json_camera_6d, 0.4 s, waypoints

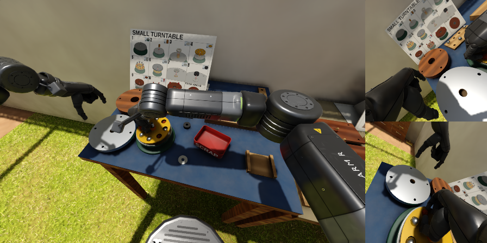R -158 24 525, -1 63 78, -73 -54 43, 6, tips 18 31 106, 18 60 107, 6 44 73, -10 40 65, -21 39 59. L -345 -52 526, 2 65 76, -39 70 -60, 56, tips 15 2 125, 15 -95 125, 7 -43 75, -10 -41 66, -21 -39 60. Base. Head 6 40. Camera 464, -1 -65 -76
{"right": {"position": [-0.158, 0.024, 0.525], "rotation": [-0.688, 0.561, -0.461, -0.726, -0.540, 0.426], "gripper": 0.006, "thumb": [0.018, 0.031, 0.106], "index": [0.018, 0.060, 0.107], "middle": [0.006, 0.044, 0.073], "ring": [-0.010, 0.040, 0.065], "little": [-0.021, 0.039, 0.059]}, "left": {"position": [-0.345, -0.052, 0.526], "rotation": [0.921, 0.286, -0.266, -0.390, 0.701, -0.597], "gripper": 0.056, "thumb": [0.015, 0.002, 0.125], "index": [0.015, -0.095, 0.125], "middle": [0.007, -0.043, 0.075], "ring": [-0.010, -0.041, 0.066], "little": [-0.021, -0.039, 0.060]}, "base": [0.000, 0.000, 0.000], "head": [0.099, 0.702]}

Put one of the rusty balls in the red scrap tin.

{"right": {"position": [-0.157, 0.021, 0.521], "rotation": [-0.688, 0.561, -0.461, -0.726, -0.541, 0.425], "gripper": 0.000, "thumb": [0.018, 0.036, 0.105], "index": [0.019, 0.055, 0.106], "middle": [0.006, 0.044, 0.069], "ring": [-0.009, 0.040, 0.060], "little": [-0.020, 0.039, 0.054]}, "left": {"position": [-0.345, -0.052, 0.526], "rotation": [0.921, 0.286, -0.266, -0.390, 0.701, -0.597], "gripper": 0.056, "thumb": [0.015, 0.002, 0.125], "index": [0.015, -0.096, 0.126], "middle": [0.007, -0.043, 0.075], "ring": [-0.010, -0.041, 0.066], "little": [-0.021, -0.039, 0.060]}, "base": [0.000, 0.000, 0.000], "head": [0.100, 0.701]}
